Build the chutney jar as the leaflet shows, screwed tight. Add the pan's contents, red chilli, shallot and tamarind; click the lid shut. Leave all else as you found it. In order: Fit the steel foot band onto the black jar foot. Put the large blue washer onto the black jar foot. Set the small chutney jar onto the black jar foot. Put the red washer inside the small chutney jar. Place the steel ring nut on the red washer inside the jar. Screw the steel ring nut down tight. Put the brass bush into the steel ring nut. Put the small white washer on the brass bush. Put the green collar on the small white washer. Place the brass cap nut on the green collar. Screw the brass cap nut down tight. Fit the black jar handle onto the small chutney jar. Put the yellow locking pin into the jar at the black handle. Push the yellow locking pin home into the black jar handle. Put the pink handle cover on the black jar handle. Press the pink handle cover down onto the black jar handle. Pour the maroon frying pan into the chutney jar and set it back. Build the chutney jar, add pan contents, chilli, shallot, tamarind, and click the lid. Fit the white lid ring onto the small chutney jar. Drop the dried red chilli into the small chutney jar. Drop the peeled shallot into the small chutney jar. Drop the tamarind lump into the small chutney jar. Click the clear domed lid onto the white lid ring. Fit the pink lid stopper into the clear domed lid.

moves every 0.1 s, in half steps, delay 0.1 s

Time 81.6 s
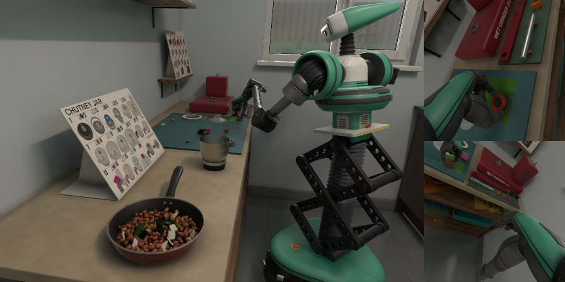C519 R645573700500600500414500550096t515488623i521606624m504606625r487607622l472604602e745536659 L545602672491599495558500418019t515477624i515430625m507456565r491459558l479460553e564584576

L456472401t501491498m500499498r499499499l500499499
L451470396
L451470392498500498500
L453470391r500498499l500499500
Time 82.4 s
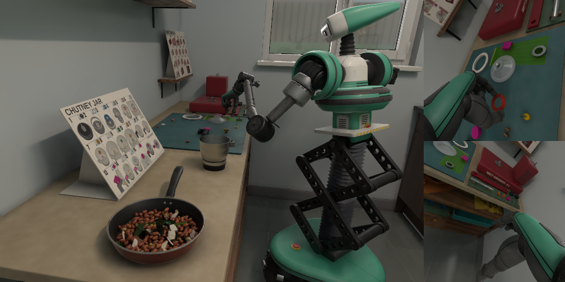C519 R645573700500600500414500550096t515488623i521606624m504606625r487607622l472604602e745536659 L527589630491599495557501418020t515477624i515430625m507455563r490457556l478458551e555585542

L470480382
L476480382
L480482381e546508430
L480482379500498498500
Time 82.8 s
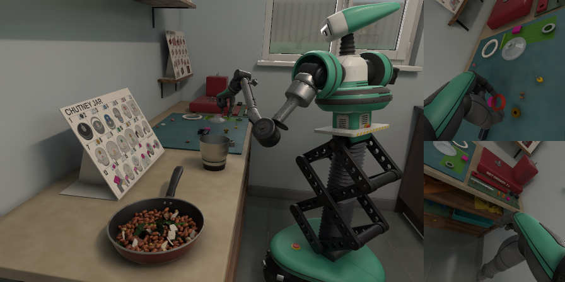C519 R645573700500600500414500550096t515488623i521606624m504606625r487607622l472604602e745536659 L521584606491599495557501418020t515477624i515430625m507455563r490457556l478458551e559584522

L480484379
L480484379
L480484379
L480484379
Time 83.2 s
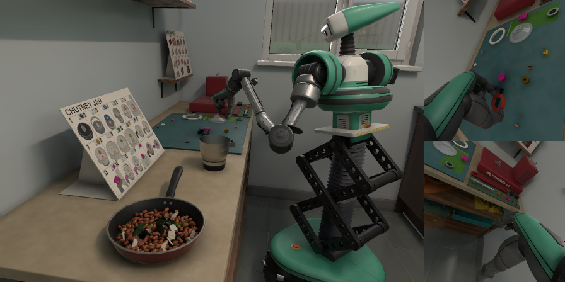C519 R645573700500600500414500550096t515488623i521606624m504606625r487607622l472604602e745536659 L517580581491600495558501418020t515477624i515430625m507455563r490457556l478458551e571587512

L480484379e535488457
L480484377498500498500e531474443
L480484377e530470445
L480484379e530466445
